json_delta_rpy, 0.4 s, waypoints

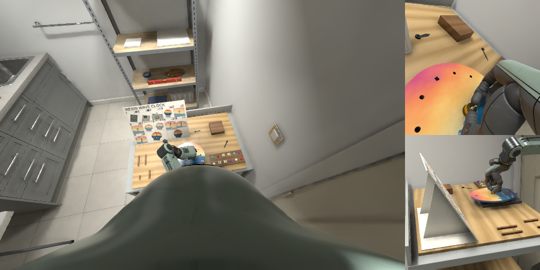R 489 76 63, 1 -1 -100, 36 -93 1, 6, tips 21 37 128, 24 71 130, 8 54 76, -14 52 68. Base. Camera 98 -3 968, 53 -2 -85, -4 -100 0

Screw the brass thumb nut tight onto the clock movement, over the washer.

{"arm": {"position": {"x": 0.4, "y": 0.2, "z": -1.7}, "rotation": {"roll": -0.1, "pitch": 0.3, "yaw": 0.1}, "grip": 0.09, "thumb": {"thumb_x": -0.1, "thumb_y": -3.8, "thumb_z": 0.3}, "index": {"index_x": -0.5, "index_y": 3.7, "index_z": -0.1}, "middle": {"middle_x": 0.0, "middle_y": 0.1, "middle_z": 0.3}, "ring": {"ring_x": 0.0, "ring_y": 0.0, "ring_z": -0.1}}}
